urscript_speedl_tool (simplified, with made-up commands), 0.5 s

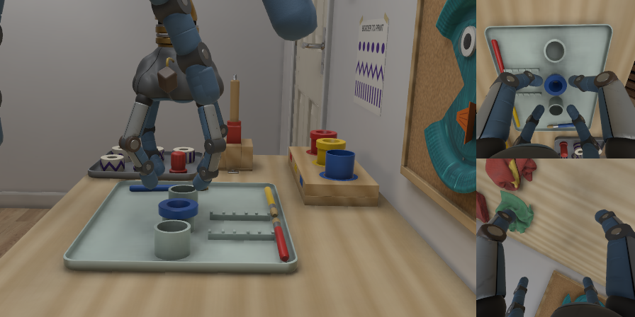R -71 26 297, 28 93 -24, 41 11 90, 195, tips 0 -110 179, 109 0 179, 0 109 179, -109 0 179. L -84 200 737, 0 100 0, -71 0 -71, 78, tips 0 48 179, 48 0 179, 0 -49 179, -49 0 179. Base. Camera 296, 1 24 97, 100 -2 0

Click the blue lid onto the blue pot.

right: speedl(in_tool([0.000, 0.000, 0.000, 0.00, 0.00, 0.00]), a=5)
right: rq_move(0)
right: set_thumb([0.000, 0.000, 0.000])
right: set_index([0.000, 0.000, 0.000])
right: set_middle([0.000, 0.000, 0.000])
right: set_ring([0.000, 0.000, 0.000])
left: speedl(in_tool([-0.001, -0.002, 0.066, 0.00, 0.00, 0.00]), a=5)
left: rq_move(160)
left: set_thumb([0.000, -0.005, -0.001])
left: set_index([-0.010, 0.001, -0.001])
left: set_middle([0.000, 0.006, -0.001])
left: set_ring([0.006, 0.000, -0.001])
set_base([0.000, 0.000, 0.000])
